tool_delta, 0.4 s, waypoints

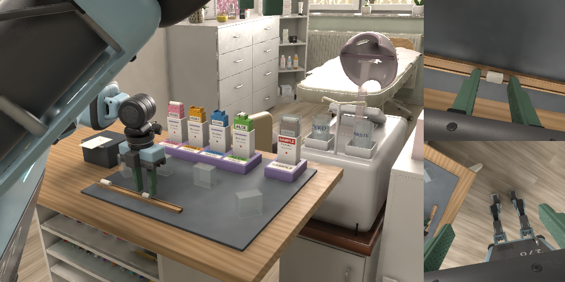R 55 28 528, 0 100 0, 17 0 -99, 110. L -185 491 922, 0 100 0, 83 0 -55, 36. Base. Camera 534, -1 37 93, 100 4 0

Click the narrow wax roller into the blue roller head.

L500500506500500500500 B500500500
